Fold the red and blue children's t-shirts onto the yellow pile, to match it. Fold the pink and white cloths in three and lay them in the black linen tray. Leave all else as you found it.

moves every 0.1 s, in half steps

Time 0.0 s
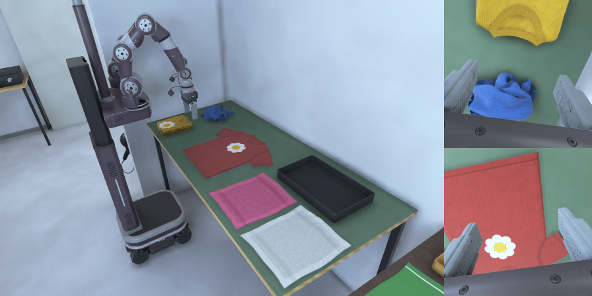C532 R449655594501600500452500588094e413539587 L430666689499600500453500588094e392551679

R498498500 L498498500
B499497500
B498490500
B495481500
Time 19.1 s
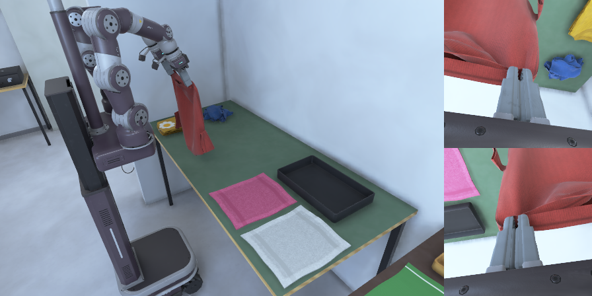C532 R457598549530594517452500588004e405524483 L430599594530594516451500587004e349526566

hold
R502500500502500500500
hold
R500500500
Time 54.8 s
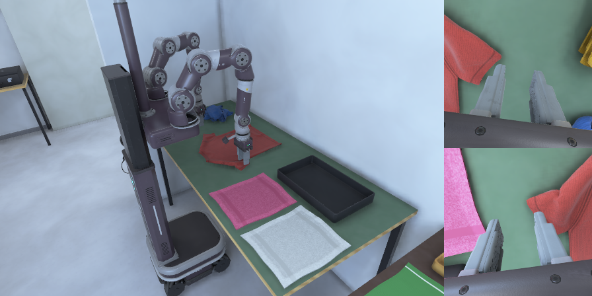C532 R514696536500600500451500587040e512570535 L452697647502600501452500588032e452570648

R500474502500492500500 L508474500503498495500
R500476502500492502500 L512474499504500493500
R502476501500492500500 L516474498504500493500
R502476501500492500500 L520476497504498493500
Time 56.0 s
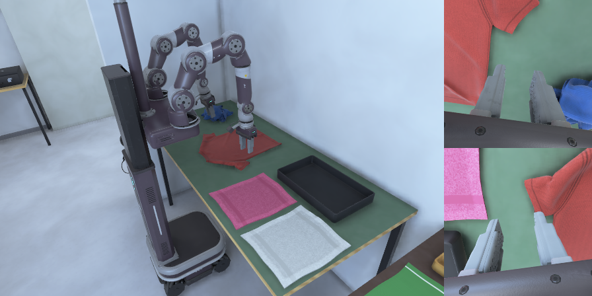C532 R519682540500600500435500576040e506557536 L473683645516598511449499586032e454557634

R511484510500492500500 L558482494504500493500
R513486511500490500500 L560482493504500491500
R515486511500490500500 L562484491502498491500
R515486511500492500500 L568486491504498493500
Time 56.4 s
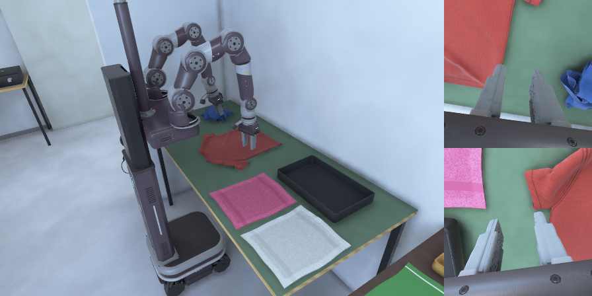C532 R522679542500600500430500571040e505555537 L486679644521597514448499585032e457556629

R516488513500492500500 L572486492504500493500
R516488515500492500500 L576486491504500493500
R516490515500492500500 L580486490504498493500
R518490514502492500500 L582486490504498491500
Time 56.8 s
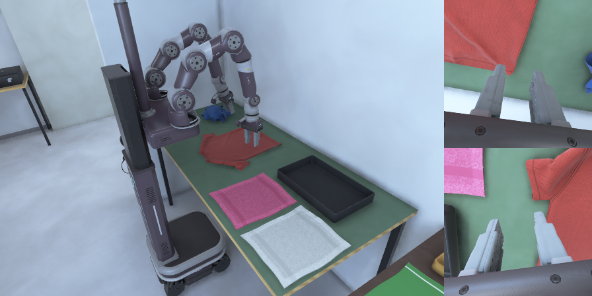C532 R526677545500600500425500567040e504554538 L504677642526595518447499585032e465556625

R520490515502492500500 L586486491504498491500
R518490516500492500500 L588488488504500493500
R518492516500492498500 L586490489504500493500
R518494514500492498500 L582488492502498493500
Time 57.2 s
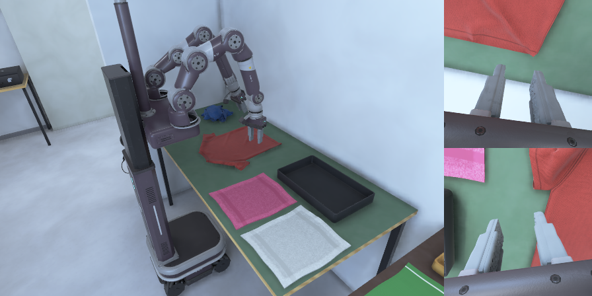C532 R531676549500600500422500562040e505554539 L522676639531593521446499584032e472560620

R518494514500492500500 L586488491502498493500
R518494516500492500500 L595490491504500493500
R523494519500492500500 L605492490504500493500
R526496520500492500500 L609492489504498491500
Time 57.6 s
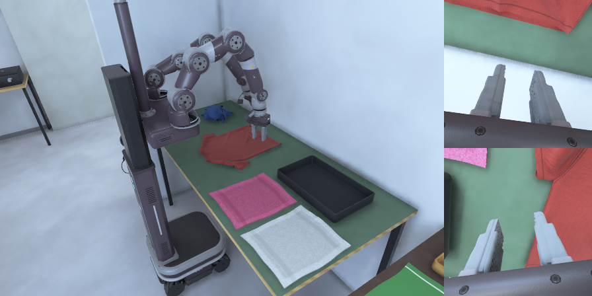C532 R536675553500600499418500557040e506555541 L544674637534591523445499584032e477568616

R523498519502492500500 L604492488504498491500
R521496517502494500500 L594494489504500493500
R516496515500496500500 L572494492502500493500
R509498510500496498500 L547494497503498495500
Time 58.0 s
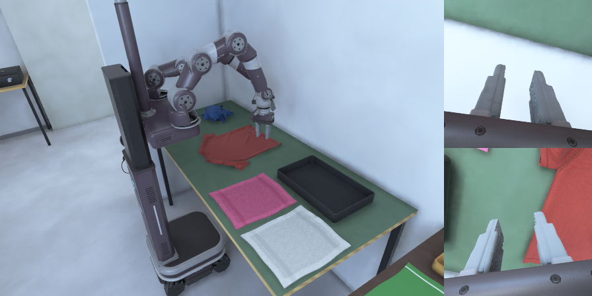C532 R540675556500600500415500553040e507557543 L563674634538589525445500583032e483582613

R503498505 L525496500
L507498502501500498500
L499498502
hold
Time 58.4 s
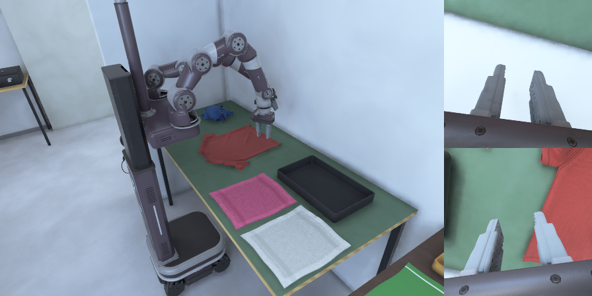C532 R541674556500600500415500553040e507557543 L565674634539588526445499583032e484586612

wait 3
L497498503
hold
hold
L496498501
hold
B500501499
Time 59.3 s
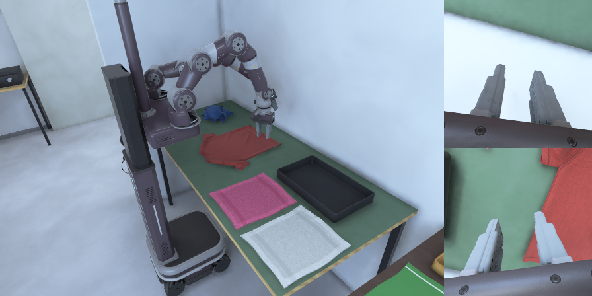C532 R541674556500600500415500553040e507557543 L565674635539588526445499583032e484585613

B500505492
B499513480
B499523465
B498533452
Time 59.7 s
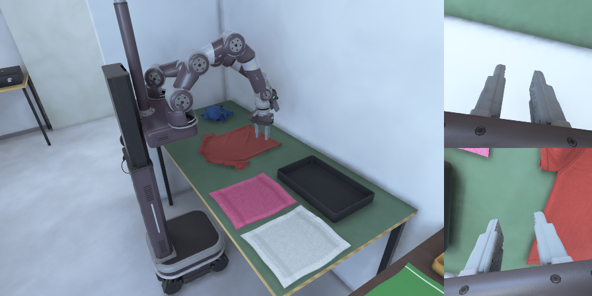C532 R538675553500600500418500558040e504557542 L567674630540588524450499586032e484585613

B498540442
B499545435
B499547429
B499548427
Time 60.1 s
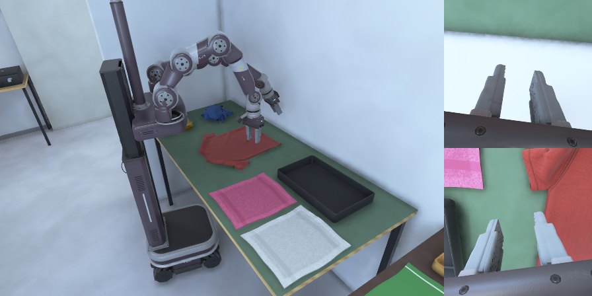C532 R526674547500600500431500572040e491557542 L569673617544588516467499594032e485586616

B499547429
B499545434
B499539442
B499532453
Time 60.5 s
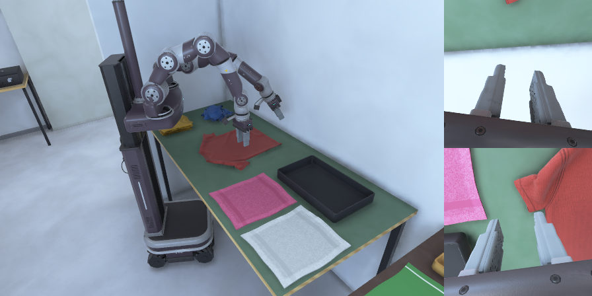C532 R513674542500600500447500585040e477557545 L570674602546588507487499599032e487586617

B499524465
B499514479
hold
hold
